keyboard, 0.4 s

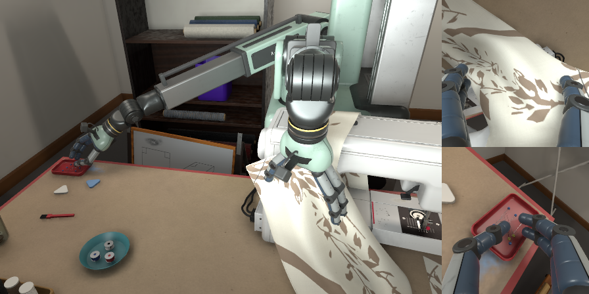R -490 540 892, -79 59 -16, -42 -34 84, 14, tips 0 -16 145, 12 13 146, -12 17 147. L 135 380 477, 7 97 21, -73 -9 67, 126, tips 0 74 146, 12 -74 147, -12 -74 147. Camera 573, -2 50 87, 100 4 0

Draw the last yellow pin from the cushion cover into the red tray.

R> d3 r6 z18 thumb 0 -11 1 index 0 12 1 middle 0 11 0 L> d3 r1 s1
